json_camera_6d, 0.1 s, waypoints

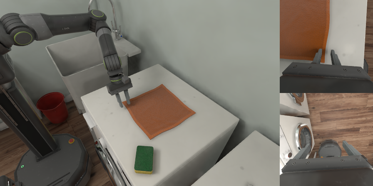R -361 322 458, 5 74 67, -83 40 -39, 110. L -75 51 832, 22 89 41, -86 38 -35, 30. Camera 627, -5 -74 -67
{"right": {"position": [-0.361, 0.322, 0.458], "rotation": [0.557, 0.539, -0.632, -0.829, 0.403, -0.387], "gripper": 0.110}, "left": {"position": [-0.075, 0.051, 0.832], "rotation": [0.468, 0.270, -0.842, -0.856, 0.377, -0.355], "gripper": 0.030}}

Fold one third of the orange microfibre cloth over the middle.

{"right": {"position": [-0.361, 0.324, 0.458], "rotation": [0.557, 0.538, -0.632, -0.829, 0.404, -0.387], "gripper": 0.110}, "left": {"position": [-0.075, 0.052, 0.833], "rotation": [0.469, 0.278, -0.838, -0.855, 0.380, -0.353], "gripper": 0.030}}
